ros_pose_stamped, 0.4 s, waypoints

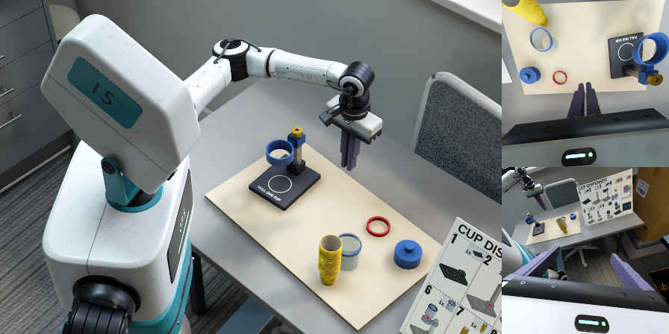R 254 -276 362, 49 61 -63, 57 -77 -31, 128. L 440 443 168, -1 0 -100, -82 57 1, 6. Base. Camera 428 -928 1590, -11 68 -73, 99 14 -2
right_pose: {position: {x: 0.2544, y: -0.2757, z: 0.3624}, orientation: {x: -0.874, y: -0.220, z: -0.344, w: 0.262}}
right_gripper: {position: 0.1280}
left_pose: {position: {x: 0.4402, y: 0.4426, z: 0.1683}, orientation: {x: 0.462, y: -0.887, z: -0.002, w: 0.003}}
left_gripper: {position: 0.0057}
base: {forward: 0.0000, left: 0.0000, turn_left: 0.000}

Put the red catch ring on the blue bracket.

right_pose: {position: {x: 0.2542, y: -0.2757, z: 0.3625}, orientation: {x: -0.874, y: -0.221, z: -0.344, w: 0.262}}
left_pose: {position: {x: 0.4899, y: 0.4067, z: 0.1126}, orientation: {x: 0.586, y: -0.811, z: 0.000, w: -0.002}}
left_gripper: {position: 0.0078}
base: {forward: -0.0003, left: 0.0000, turn_left: 0.000}
